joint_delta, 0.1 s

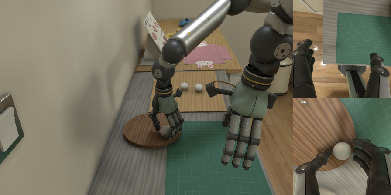R joints 99 -3 -134 55 -55 31 8, 656 -44 49, 1 1 -100, -84 54 0, 50, tips 0 -34 144, 23 32 147, 0 33 147, -23 33 146. L joints 136 51 -129 129 -67 6 -108, 484 259 226, 25 -1 -97, 0 -100 1, 126, tips 0 76 145, 23 -74 147, 0 -74 147, -23 -74 147. Torso joints 724. Base. Camera 599 802 617, 12 -88 -45, -99 -10 -7

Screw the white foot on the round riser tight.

R507495477509528510240499t500500500i500500500m500500500r500500500 L497500499500502497500500 T502 B500500500
